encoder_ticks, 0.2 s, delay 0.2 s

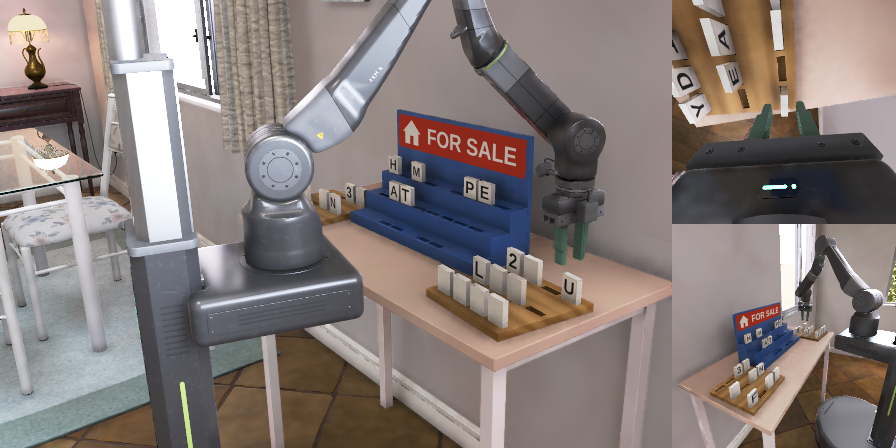R joints 10 51 84 1 45 -109, 566 -150 885, 0 1 -100, 99 15 1, 34. Torso joints 512. Base. Camera -203 -1191 1391, 28 90 -33, 95 -31 -5
2158,2630,3005,2056,2555,808,34,512,0,0,2048

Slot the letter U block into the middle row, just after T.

2169,2637,2999,2053,2552,799,34,512,0,0,2048
